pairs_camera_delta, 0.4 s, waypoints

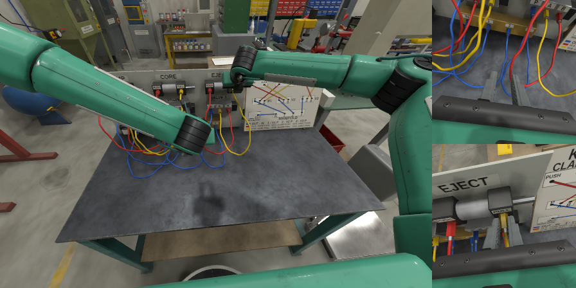R 74 -238 675, -6 1 100, 100 -7 6, 15. L -66 -17 553, -6 1 100, 100 -7 6, 26. Base. Head -6 44. Camera 1364, 0 -72 -70

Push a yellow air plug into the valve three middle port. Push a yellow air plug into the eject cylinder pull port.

R: position x=+0 y=+1 z=-1 rotation rx=+0.0 ry=+0.0 rz=+0.1 grip=+15 | L: position x=+0 y=+0 z=+0 | base forward=+0 left=+0 turn_left=+0.0
